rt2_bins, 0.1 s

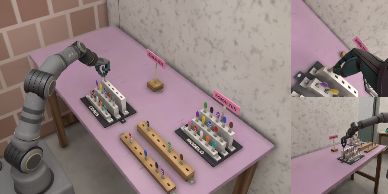R 540 271 135, 7 0 -100, 100 -5 7, 1, tips 12 29 104, 14 47 106, 5 38 54. Base. Camera -12 -828 1046, 44 61 -66, 81 -58 0

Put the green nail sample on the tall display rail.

0 128 127 134 128 128 128 228 128 127 128 128 130 128 128 128 130 128 128 128
